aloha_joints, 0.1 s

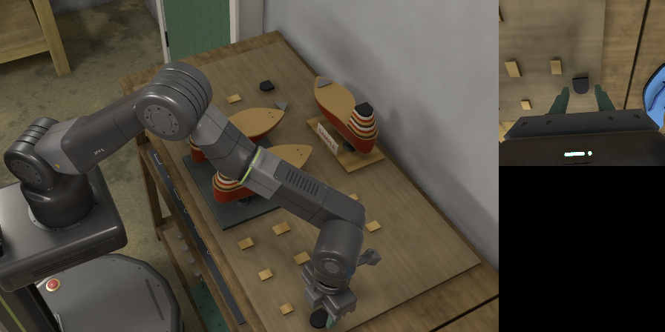R joints 47 59 53 0 68 -51, 461 -530 905, 0 0 -100, 7 -100 0, 48. Torso joints 467. Base. Camera 106 -909 1919, 29 59 -76, 90 -44 0
[0.824, 1.034, 0.918, -0.003, 1.190, -0.892, 0.44, 0.467, 0.000, 0.000, 0.000]

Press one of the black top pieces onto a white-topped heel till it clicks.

[0.823, 1.045, 0.923, -0.003, 1.174, -0.891, 0.44, 0.467, 0.000, 0.000, 0.001]
